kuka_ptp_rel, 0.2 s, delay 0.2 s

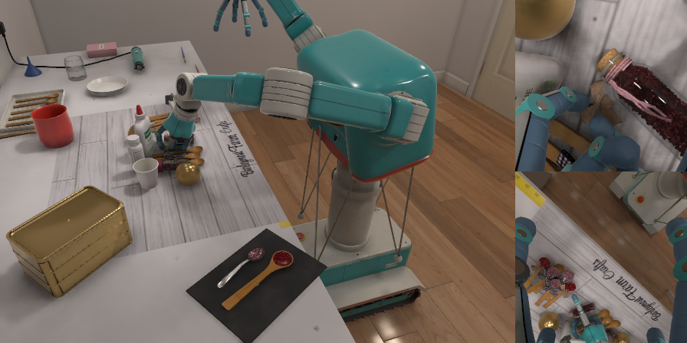R joints 155 69 -91 101 141 -104 -21, 352 -180 269, 0 0 -100, 0 100 0, 126, tips 0 -73 123, 72 0 123, 0 72 123, -72 0 123. L joints 123 33 -100 79 -79 55 -48, 609 -3 2, 35 -21 -91, -49 -87 1, 72, tips 0 103 102, 23 0 123, 0 17 79, 3 0 114. Torso joints 167. Camera 656 960 599, -24 -78 -58, -95 30 0

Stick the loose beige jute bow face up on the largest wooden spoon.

L: PTP_REL {A1 0.36, A2 0.06, A3 0.27, A4 -0.10, A5 0.33, A6 0.45, A7 -0.16}
L: GRIP(72.3)
